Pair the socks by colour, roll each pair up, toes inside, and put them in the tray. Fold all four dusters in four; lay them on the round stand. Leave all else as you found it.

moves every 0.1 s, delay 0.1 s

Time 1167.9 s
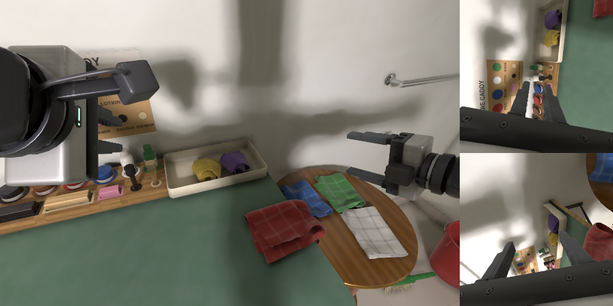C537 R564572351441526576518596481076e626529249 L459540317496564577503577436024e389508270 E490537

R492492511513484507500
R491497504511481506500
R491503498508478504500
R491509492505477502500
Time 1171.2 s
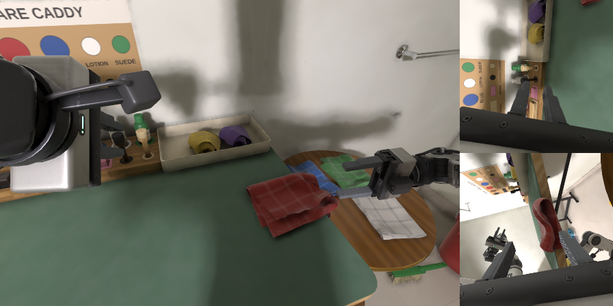C537 R560586340401514494514599501076e615545279 L459542317496564577503577436024e389509270 E490537

R500510500e501514498 L500510500e500514498
hold
hold
hold
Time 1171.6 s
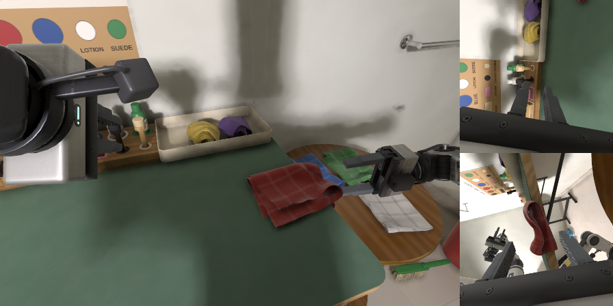C537 R560584340401514494514599501076e616544279 L459540317496564577503577436024e389507270 E490537

L500502500
hold
R499501500
R497502500
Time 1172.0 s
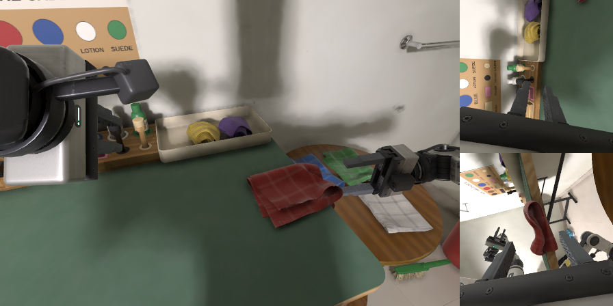C537 R560584340401514494514599501076e616544279 L459540317496564577503577436024e389508270 E490537

R494503499
R491503499 L500500500
R488504499
R487504499
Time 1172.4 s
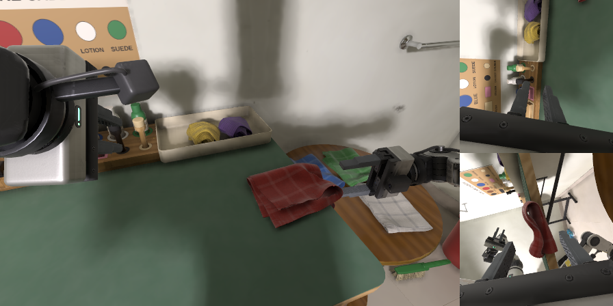C537 R557585340401514494514599501076e616545279 L459540317496564577503577436024e389508270 E490537

R486503499
R486501499500499500500
R486501499
R486501499
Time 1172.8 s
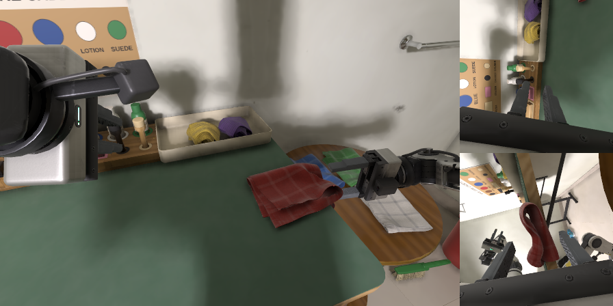C537 R552586340401514494514599501076e615545280 L459540317496564577503577436024e389508270 E490537

R488500499
R491500500
R493500500
hold
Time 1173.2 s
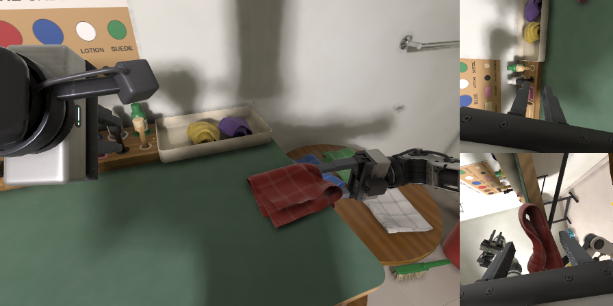C537 R547587339401514493514599501076e615546280 L459540317496564577503577436024e389508270 E490537

hold
hold
hold
R500500500500500500493
hold
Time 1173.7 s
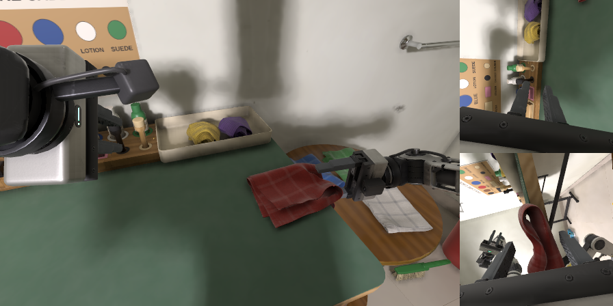C537 R546587339401514493514599501069e615546280 L459540317496564577503577436024e389508270 E490537

R500500500500500500493
hold
R500500500500500500493
hold
